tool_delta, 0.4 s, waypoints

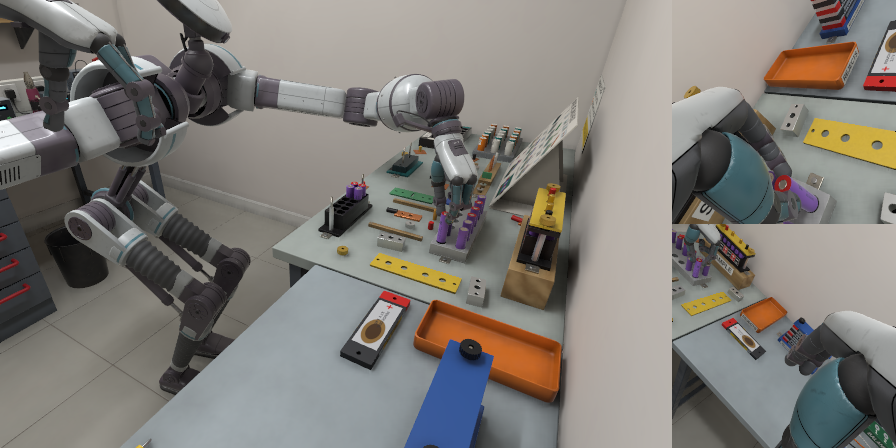R -299 136 498, 1 100 0, 98 -1 -19, 119, tips 21 -14 152, 30 130 154, 6 130 155. L 256 393 765, 1 100 0, -36 0 93, 5, tips 21 -40 153, 24 -75 155, 9 -54 85. Base. Camera 1296, 1 49 87, 100 -2 0

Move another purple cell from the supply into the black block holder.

R500500500501500501500t500500500 L518529442500500500495t501487496i502512496m500500495 B500500500
